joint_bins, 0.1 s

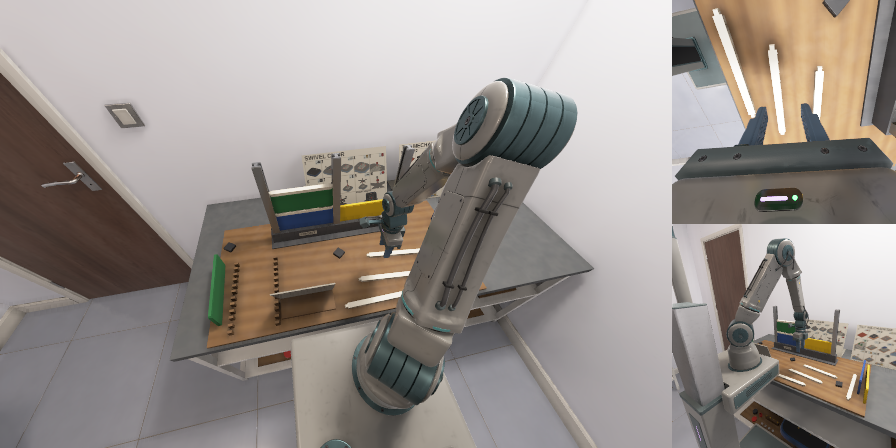R joints 42 27 26 131 -27 26 -80, 409 -124 198, 0 0 -100, 100 -8 0, 44. Torso joints 607. Base. Head -11 49. Camera 0 135 855, 64 -13 -76, -20 -98 0

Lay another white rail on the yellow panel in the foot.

127 132 122 130 123 122 129 102 128 128 128 128 128 128
